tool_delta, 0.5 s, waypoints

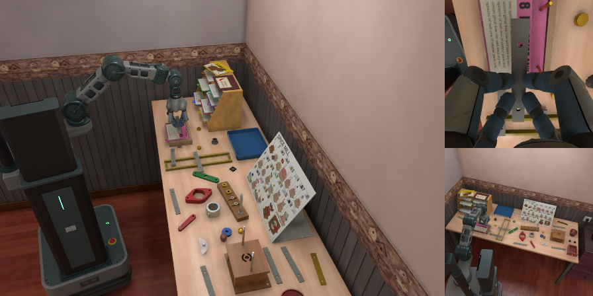R -222 1063 1596, 0 100 0, 83 0 -55, 20, tips 0 -20 157, 20 0 156, 0 19 156, -21 0 157. Base. Camera 1184, 1 61 79, 100 -1 0

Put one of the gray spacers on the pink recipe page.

R535458501500501497485t500509496i486500493m500487494r514500493 B500500500
